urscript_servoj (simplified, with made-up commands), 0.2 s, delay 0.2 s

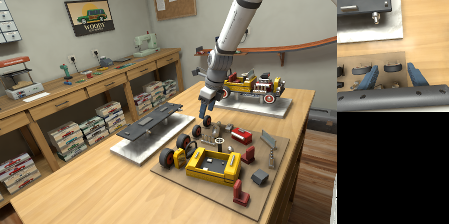R joints 26 37 107 23 21 -47, 594 -228 78, 31 0 -95, 1 -100 0, 64. Torso joints 543. Camera 213 403 451, 62 -66 -43, -77 -62 -15
servoj([0.4571, 0.6480, 1.8727, 0.4048, 0.3648, -0.8271])
rq_move(106)
set_torso([0.543])

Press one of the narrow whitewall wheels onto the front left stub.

servoj([0.4543, 0.7019, 1.8731, 0.4685, 0.3147, -0.8913])
